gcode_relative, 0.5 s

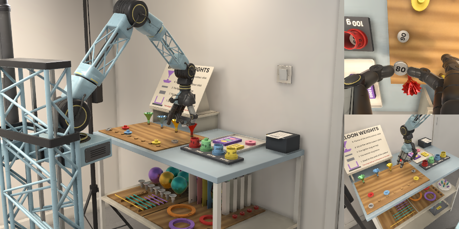R 727 -107 95, 0 0 -100, 28 96 1, 27, tips 0 -28 159, 30 99 175, 0 22 161, -30 98 175. Camera -1036 -1296 584, 79 57 -20, 58 -81 -1

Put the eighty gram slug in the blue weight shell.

G91 G1 X-48.2 Y-101.2 Z18.3 A0.0 B-0.1 C-20.1 S11.8
M100 (ring) 0.0 -2.5 1.3
